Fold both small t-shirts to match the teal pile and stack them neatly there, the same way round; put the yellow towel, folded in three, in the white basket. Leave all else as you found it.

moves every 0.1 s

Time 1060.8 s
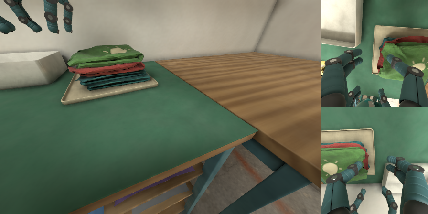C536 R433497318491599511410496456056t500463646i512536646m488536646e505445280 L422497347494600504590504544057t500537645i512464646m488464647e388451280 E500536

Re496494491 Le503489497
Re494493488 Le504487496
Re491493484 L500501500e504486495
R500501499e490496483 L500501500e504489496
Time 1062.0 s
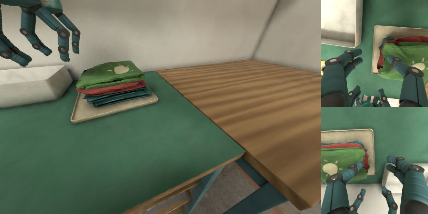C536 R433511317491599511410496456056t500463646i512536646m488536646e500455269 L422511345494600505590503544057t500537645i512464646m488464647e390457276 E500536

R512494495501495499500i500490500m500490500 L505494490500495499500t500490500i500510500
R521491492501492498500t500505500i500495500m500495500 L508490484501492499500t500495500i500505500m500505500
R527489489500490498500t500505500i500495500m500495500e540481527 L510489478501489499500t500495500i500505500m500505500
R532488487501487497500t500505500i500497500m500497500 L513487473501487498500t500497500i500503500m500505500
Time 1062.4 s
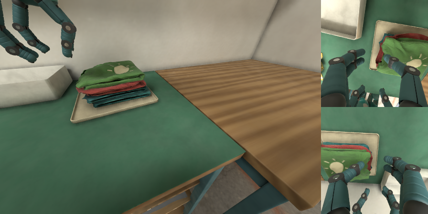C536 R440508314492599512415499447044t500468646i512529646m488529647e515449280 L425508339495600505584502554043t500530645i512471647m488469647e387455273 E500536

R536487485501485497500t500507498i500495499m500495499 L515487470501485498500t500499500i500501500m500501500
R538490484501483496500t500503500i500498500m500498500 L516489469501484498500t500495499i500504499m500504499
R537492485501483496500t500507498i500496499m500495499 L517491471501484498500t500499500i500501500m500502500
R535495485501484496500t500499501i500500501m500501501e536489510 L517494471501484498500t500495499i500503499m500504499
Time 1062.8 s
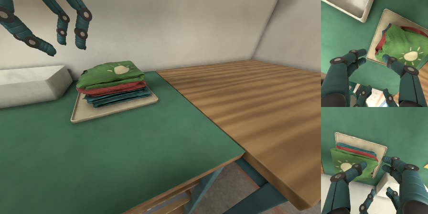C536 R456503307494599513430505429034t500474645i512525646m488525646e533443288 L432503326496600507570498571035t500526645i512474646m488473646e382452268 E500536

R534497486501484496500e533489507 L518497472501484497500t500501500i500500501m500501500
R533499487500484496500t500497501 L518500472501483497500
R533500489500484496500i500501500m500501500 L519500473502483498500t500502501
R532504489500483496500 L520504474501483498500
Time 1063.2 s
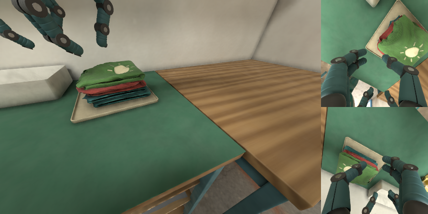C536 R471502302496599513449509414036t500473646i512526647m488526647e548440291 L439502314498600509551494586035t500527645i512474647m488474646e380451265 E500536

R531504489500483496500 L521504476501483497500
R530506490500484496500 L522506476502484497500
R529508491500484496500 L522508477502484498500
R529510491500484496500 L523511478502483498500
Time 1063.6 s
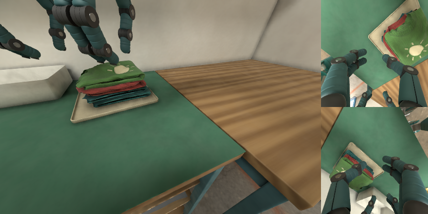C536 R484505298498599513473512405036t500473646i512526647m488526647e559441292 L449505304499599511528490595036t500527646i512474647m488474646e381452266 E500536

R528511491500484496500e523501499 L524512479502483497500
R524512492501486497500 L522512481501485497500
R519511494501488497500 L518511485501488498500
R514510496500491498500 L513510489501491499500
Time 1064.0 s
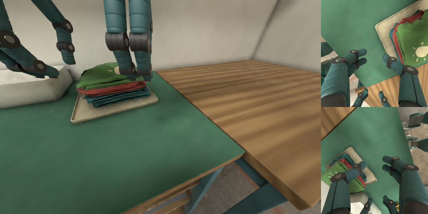C536 R494510294500599514494514401036t500473646i512526647m488526647e568442292 L458510296500599514506486599036t500527646i512474647m488474646e385455271 E500536

R510507498500494498500 L509507493500494499500e505501506
R505504498500497499500 L505504496500496499500
hold
R500499500
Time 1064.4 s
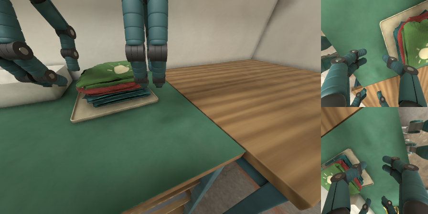C536 R497512293500599515500515401036t500473646i512526647m488526647e570443292 L461512294500599514500486599036t500527646i512474647m488474646e386455273 E500536

hold
R500499500 L500499501
R500491500501500500500e501506498 L500491501501500500500e501504499
R499481500502500500500e502508494 L500481500502501500500e502505494
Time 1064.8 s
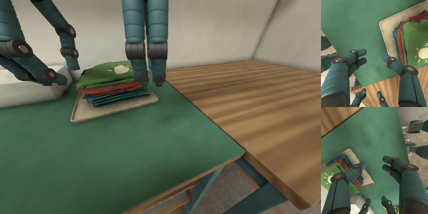C536 R497511293500599515500515401036t500473646i512526647m488526647e571445292 L461511294500599514500486599036t500527646i512474647m488474646e387456272 E500536

R499476500e502504487 L500476500502501500500e504501489
R500483499e501503484 L500482499e505501487
R500495500498500500500e501512488 L500495499498500500500e506507491
R500505501e500519496 L500505500497500500500e504513497
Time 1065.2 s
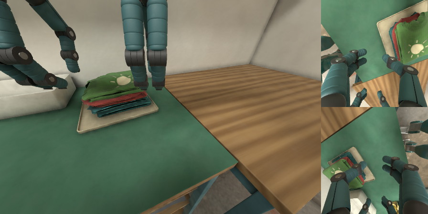C536 R497514293500599516500516401036t500473646i512526647m488526647e571457286 L461514293501599516500484599036t500527646i512474647m488474646e388468267 E500536

R500507501498500500500e500514501 L500506501e502510502
Re500504502
hold
hold
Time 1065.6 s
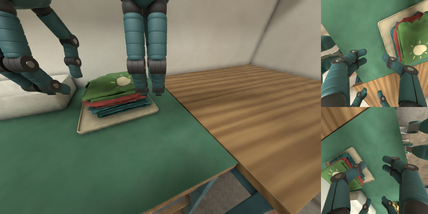C536 R497515293500599514500514401036t500473646i512526647m488526647e571461286 L461515293500599514500486599036t500527646i512474647m488474646e389470267 E500536

L500500500
B499502502
B498506504
B496510506
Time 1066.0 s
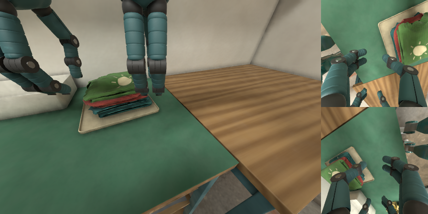C536 R497515293500599514500514401036t500473646i512526647m488526647e571461286 L461515293500599514500486599036t500527646i512474647m488474646e388470267 E500536

B495514508
B494517510
B493520512
B491523514
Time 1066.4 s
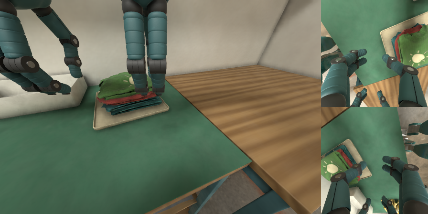C536 R497515293500599514500514401036t500473646i512526647m488526647e571461286 L461515293500599514500486599036t500527646i512474647m488474646e388470267 E500536

B490526516
R499499499 B489529518
B489531520
B488533521
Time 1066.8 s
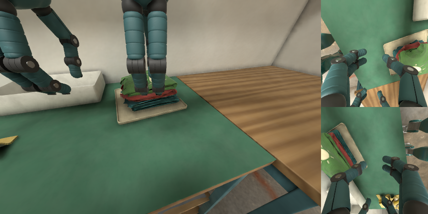C536 R497515293500599514500514401036t500473646i512526647m488526647e571461286 L461515293500599514500486599036t500527646i512474647m488474646e389470267 E500536

B487535521
B486536522
B486537523
B485538524
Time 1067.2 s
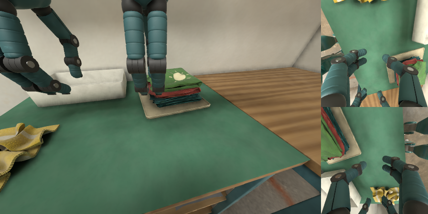C536 R497515293500599514500514401036t500473646i512526647m488526647e571461286 L461515293500599514500486599036t500527646i512474647m488474646e388470267 E500536

B485539524
B485539524
B485539524
B485539524
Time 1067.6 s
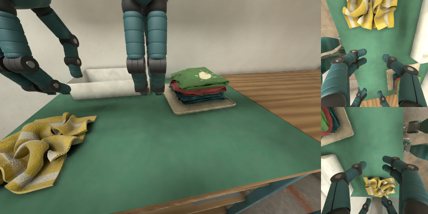C536 R497515293500599514500514401036t500473646i512526647m488526647e571461286 L461515293501599514500486599036t500527646i512474647m488474646e389470267 E500536

B486538524
B487536523
B487535522
B487534521
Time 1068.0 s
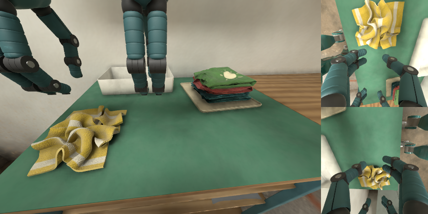C536 R497515293500599514500514401036t500473646i512526647m488526647e571461286 L461515293501599514500486599036t500527646i512474647m488474646e389470267 E500536

B488532519
B489529518
B490526517
B491523515
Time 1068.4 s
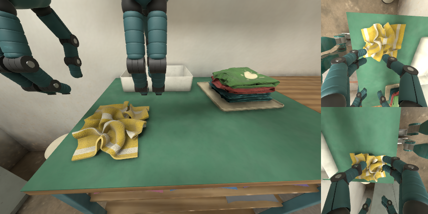C536 R497515293500599514500514401036t500473646i512526647m488526647e572461286 L461515293501599514500486599036t500527646i512474647m488474646e389470267 E500536

B493520512
B494518510
B495514509
B496511507
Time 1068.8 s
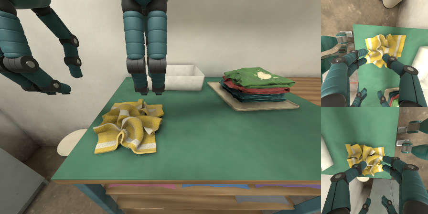C536 R497515293500599514500514401036t500473646i512526647m488526647e572461286 L461515293501599514500486599036t500527646i512474647m488474646e389470267 E500536

B497507504
B499503502
hold
hold
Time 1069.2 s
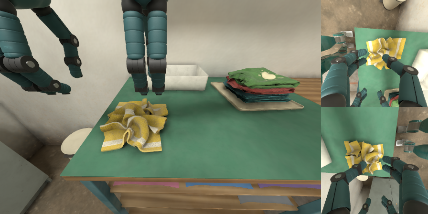C536 R497515293500599514500514401036t500473646i512526647m488526647e571461286 L461515293501599514500486599036t500527646i512474647m488474646e389470267 E500536

hold
hold
R500504497 L501504498
R500509496499499500500 L504509496499499500500
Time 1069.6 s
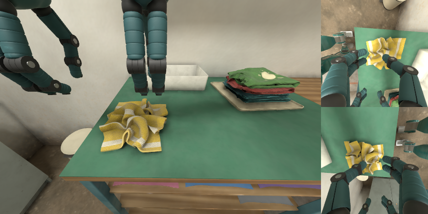C536 R497516293500599514500514401036t500473646i512526647m488526647e572461286 L461516293500599514500486599036t500527646i512474647m488474646e389470267 E500536

R500514493 L506514494499497499500
R500518492498498501500 L507518492499497499500
R500523490498498501500 L508523491498497499500
R500526490498498501500 L508526492498496499500
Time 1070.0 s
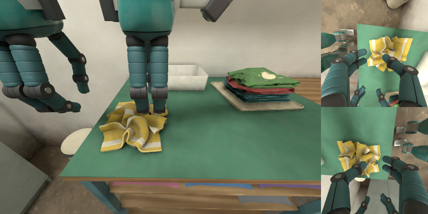C536 R497523290499599512502512401036t500473646i512526647m488526647e572466286 L464523290501599512496488599036t500527646i512474647m488474646e390475268 E500536

R500528491497497501500 L508528492497495499500
R500528493497497501500 L507528493497495499500
R501528495498498501500 L505528495498495499500
R500528496498498501500 L504528497498496499500
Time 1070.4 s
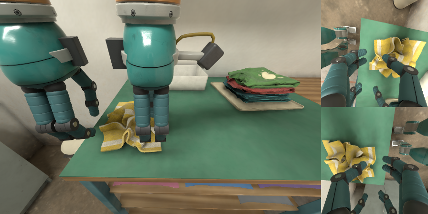C536 R497535286498600508506508400036t500473646i512526647m488526647e573474285 L467535287502600508489492599036t500527646i512474647m488474646e392483268 E500536

R500529498498498501500 L502529498498497499500
R500529500498498501500 L501529500499497499500
R500529502 L500529502
R500529503 L500528503
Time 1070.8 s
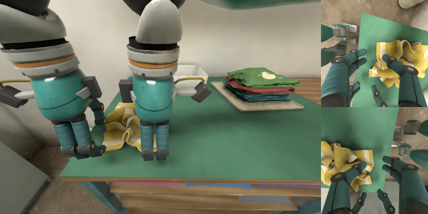C536 R497548286496600505508506400036t500473646i512526647m488526647e573482284 L467548287503600507485494599036t500527646i512474647m488474646e393491266 E500536

R500525502 L500526503
R501522502 L500522502
R500516502 L500516501
R500512501 L500511501
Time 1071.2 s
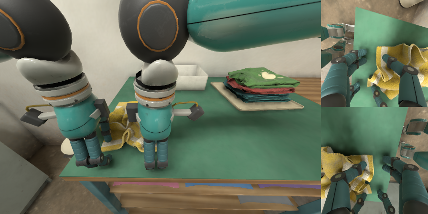C536 R497557287496600505508506400036t500473646i512526647m488526647e573487283 L467557288503600507485494599036t500527646i512474647m488474646e393495264 E500536

L500506501
L500502500
R500500500
hold
hold
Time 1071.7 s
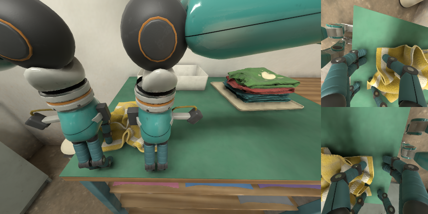C536 R497559287496600505508506400036t500473646i512526647m488526647e573488283 L467559288503600507485494599036t500527646i512474647m488474646e394496264 E500536

hold
R500501500 L500501500
R500503500501500500500 L500503500
R500504500 L500504501
R500505501 L500505501501500500500i500499500
R500505501 L500505501
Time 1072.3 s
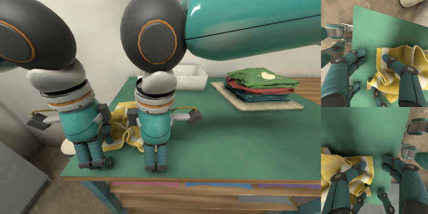C536 R497559287496600506508506401036t500473646i512526646m488526646e573488283 L467559288502600507485493599036t500527646i512474646m488474646e394497264 E500536

Ri500500501 L500505501
R500505501
hold
Rt500504500i500498502m500497501 Lt500495499i500502501m500503500
R500505503t500505500i500497501m500496500 L500504503501500500500t500494500i500503501m500504501
R500505504502500501500m500496500 L499504504
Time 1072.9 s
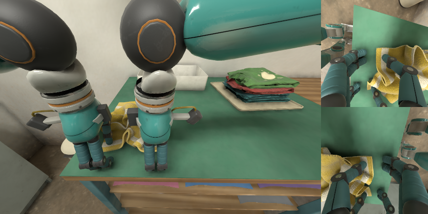C536 R497559287497600505508506401034t500474646i512525646m488525647e572488283 L468559288502600507485493599034t500525646i512475646m488475646e394497265 E500536

R500505506503500501500t500506500i500496501m500495500 L499505506502500500500t500495500i500503501m500504500
R500506506t500506500m500495500 L499505507503500500500t500494500i500504501m500505500
R500506507503500500500t500506499i500495500m500495500 L499505508504500500500t500494500
R500506508504500500500t500506500i500495500m500495500 L499506508t500494500i500505500m500505500
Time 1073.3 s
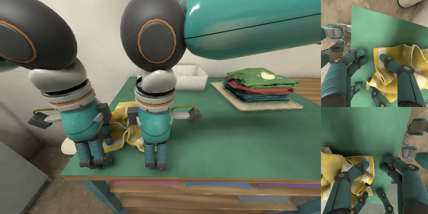C536 R497559288497600507508508401027t500480646i512528647m488519647e572488283 L467559289502600509485492599027t500519646i512472647m488478647e394496265 E500536

R500506508504500501500t500506500m500495500 L499506508504499500500t500494500i500506500m500505500
R500507509505501501500t500505500i500495500m500495500 L499506508505499500500t500494500i500506500m500505500
R500507509506501501500t500506500i500499500m500495500 L499507508506500500500t500494500i500506500m500505500
R500507509506500501500t500506500i500500501m500495500 L499507509507500500500t500494500i500501500m500505500
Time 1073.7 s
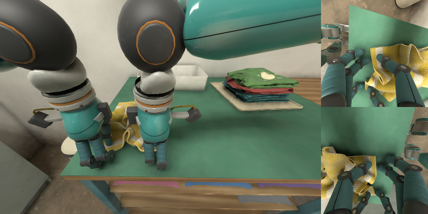C536 R497559290497599511508512401020t500487646i512533646m488514647e572487284 L467559290501599512485488598020t500512646i512467646m488484647e394496265 E500536

R500508508507500502500t500505500i500500501m500495500 L499507509507500500500t500494499i500501500m500505500
R500508507507500502500t500506500i500500501m500495500 L499508508507500500500t500494500i500500501m500505500
Rt500506500i500500501m500495500 Lt500494500i500500501m500505500
R500509506t500506500i500500502m500495500 L499508506t500495500i500500502m500506500
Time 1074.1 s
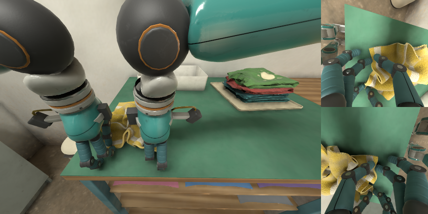C536 R497559291496599516508517402013t500493646i512538645m488509647e572487283 L467559291500599517486483598013t500505646i512462645m488489647e394497265 E500536

Rt500506500i500500502m500494500 Lt500496500m500506500
Ri500500502m500494499 Li500500502m500506500
Rm500493499 Lm500506500
Rt500512494i500491501m500490495 Li500500502m500507499
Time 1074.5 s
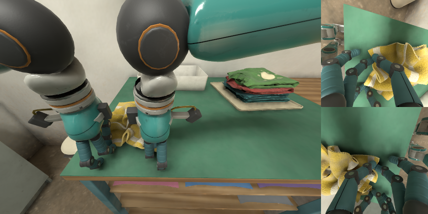C536 R497558291496599516508517402010t500496647i512540644m488507648e572487283 L467559292500599517486483598008t500502646i512460645m488494648e394496265 E500536

Rt500521487i500483500m500483491 Lt500493497i500505502m500506497
Rt500528480i500476497m500476486 Lt500484491i500514501m500513493
Rt500523484m500480489 Lt500475483i500522498m500519488
Rt500517488i500479498 Lt500477483i500523498m500521488
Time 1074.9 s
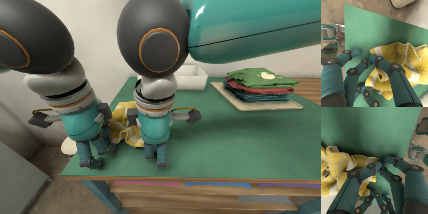C536 R497559291496598517508517402000t500510639i512525643m488500644e572488283 L467559291500599517486484598000t500495643i512462644m488496647e394497265 E500536

Rt500513491i500490500m500482491 L499507506504499500500t500481486
Ri500494500m500483492 Lt500485489
Ri500494500 Li500508499m500521489
Ri500494499m500483491
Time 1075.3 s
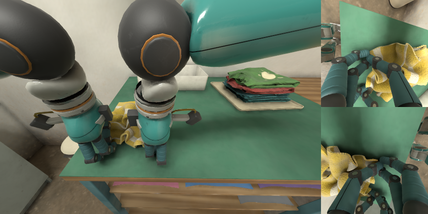C536 R497560291495598518508519402000t500511639i512519642m488498644e573488283 L467560292500598519485481597000t500491640i512482643m488498645e394497264 E500536

hold
R500502502i500494499m500482490 Lm500521490
R501501502 L499500500
R501498501 L499498500
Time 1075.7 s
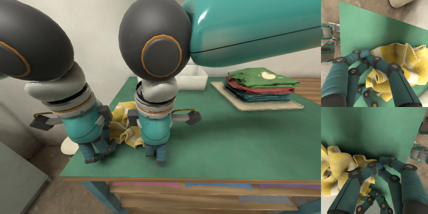C536 R497560291495598519508519402000t500511639i512518643m488497644e573488283 L467560292500598520485480597000t500491640i512483643m488500645e394497264 E500536

R500495500 L500495500i500504499m500520489e499494502
R500493500 L501492500
R500491500501501499500i500495499 L500491500500501500500
R501491499501502499500 L499491499500502500500
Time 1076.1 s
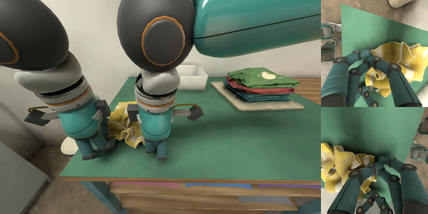C536 R497556292496598520507520402000t500511639i512518643m488496644e573486283 L467556292500598520485480597000t500491640i512483643m488501645e393495265 E500536

R502490499500502499500m500484491 L498490500500502500500
R504490500 L498490500500502501500
R505490500500501499500 L498490500500502501500
R506491500500502498500i500495498 L497491500
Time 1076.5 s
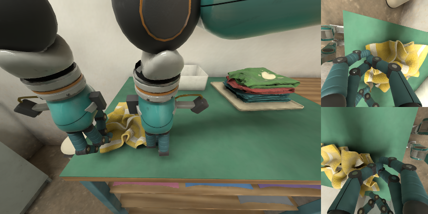C536 R498552291497598520506520402000t500511639i512518643m488496644e574483284 L466552292500598521489479597000t500490639i512483643m488503644e392492265 E500536

R506491500500502498500 L496491500500502500500
R506492500 L496492499
R506493500500501499500 L497493500500501500500t500491491m500513491
R505495500 L498494500500501501500t500496495i500499501m500509495
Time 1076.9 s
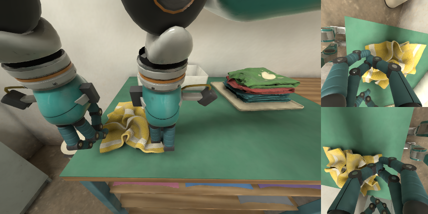C536 R501548292500598521504521402000t500511639i512517643m488496644e575480284 L464548292501598521491479597000t500490639i512483643m488504644e391489265 E500536

R504496500500501500500t500503496i500499500m500491494 L498496500t500501499i500494502m500504498
R503498499t500498499i500504502m500496497 L498498500t500506502i500489503m500499501
Rt500493502i500509503m500501500 Lt500511504i500486503m500494503
R500500500500500499500t500489504i500513503m500506502
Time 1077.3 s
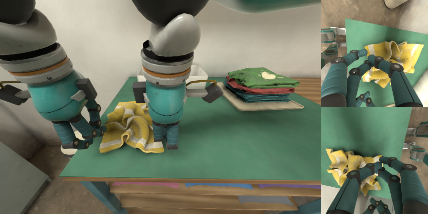C536 R502547291500598521503521402000t500508639i512521645m488497644e576480284 L464547292500598521491479597000t500494639i512474646m488505643e390488265 E500536

Rt500490504m500506503
R500501500 Lm500492504
Rt500491503 Lt500511504i500503500m500489505
Rm500508504 Li500505500m500488506
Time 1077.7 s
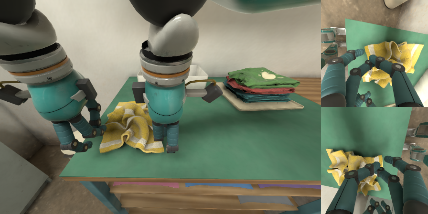C536 R502547291501598521503521402000t500504640i512530646m488494643e576479284 L464547292500598521491479597000t500497639i512469647m488506643e390488265 E500536

Rt500489504i500495500m500511505
Ri500495500m500512506 Lt500510504i500505500
Rt500490504 Li500505500
Rt500490504i500495500 Lt500510503i500505500m500486507
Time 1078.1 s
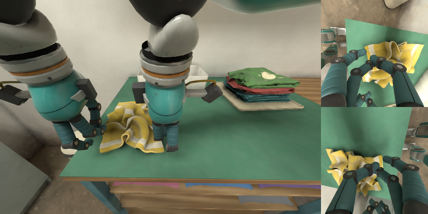C536 R502547291501598521503521402000t500502639i512526646m488493643e576479284 L464547292500598521491479597000t500498639i512475647m488508642e390488265 E500536

Rt500477504i500491500m500522506 Lt500522503i500509500m500478506
R498501499499500500500t500475503i500500501m500534507 L501501499499499500500t500529503i500499500m500466507
R497501498498500500500t500469504i500503500 L502501498497498499500t500528504i500496500
R496502497496499500500 L503502497496497499500t500526505
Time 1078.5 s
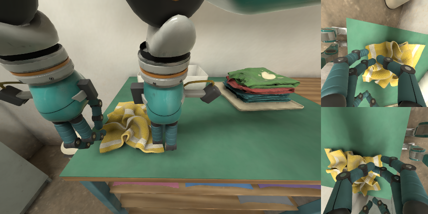C536 R502547291501598519503519402016t500484641i512523647m488511647e575480284 L464547292500598519490481598020t500519641i512478647m488487647e391489265 E500536

R495503497495498500500t500486502m500518502 L504503496495496500500t500510502m500484502
R494504496494498500500t500496501 L504504495494495500500m500493500
R494505496494499500500t500500501m500503499 L504505496494494499500t500500502m500497499
R494505497493499500500t500501502m500500499 L503506497493493499500
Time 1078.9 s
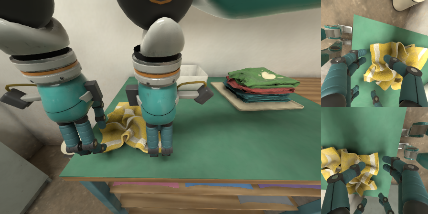C536 R499549289500599511505511401039t500471643i512526646m488528649e573481284 L466549290500599511483489598039t500529643i512474647m488473649e393490266 E500536

R495506498493498500500m500499499 L503506497493494499500t500499501m500500499
R497506499493498500500m500499499 L503506498493494500500
R499506499494499500500 L502506499494494500500t500499501m500501499
R499507500 L501506500
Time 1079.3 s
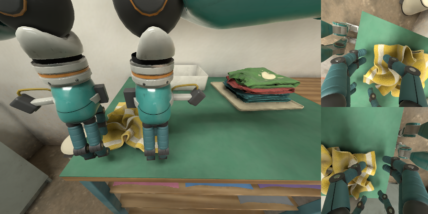C536 R498551288500600501508501400037t500472645i512526646m488526648e572483284 L467551289500600501474499596038t500528644i512474647m488473648e395492267 E500536

R500508501t500501500 L500508501
R500509501 L499509501
R500508501m500500499 L499509501
R500508501t500501501 L500508501t500499500m500500499
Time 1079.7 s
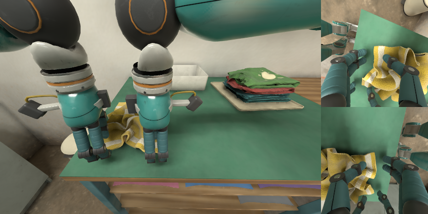C536 R498555289500600500508500400037t500473645i512526646m488526647e571485283 L467555289500600500473500596037t500528645i512474647m488474647e395494266 E500536

R500508501 L500508501
R500509501 L500509501
R500509500 L500508500
R500507500 L500507500
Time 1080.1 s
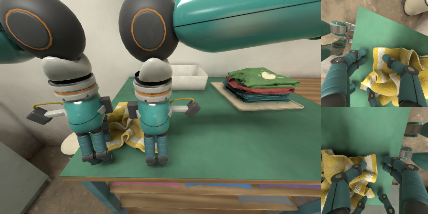C536 R498558289500600500508500400036t500473646i512526646m488526647e571487283 L467558289500600500473499596036t500527645i512474647m488474646e396496266 E500536

R500506500500499500500 L500506500
R500505500 L500505500
Rt500499500 L500504500
R500504499 Lt500501501
